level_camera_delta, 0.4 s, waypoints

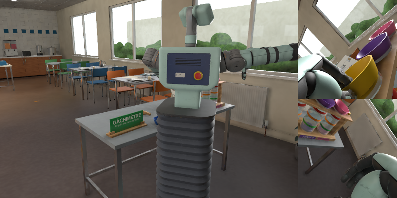R 677 250 1552, 0 100 0, 29 0 96, 26, tips 13 21 104, 18 59 105, 3 59 105. L 425 341 1890, 18 86 47, -13 50 -86, 0, tips 9 -33 104, 18 -43 106, 2 -47 105. Base. Camera 621, 0 25 97, 100 1 0

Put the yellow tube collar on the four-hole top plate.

R500500500500500500501t500500500i500500500m500500500 L500510498507500498500t511467481i497522488m501511494 B500500500
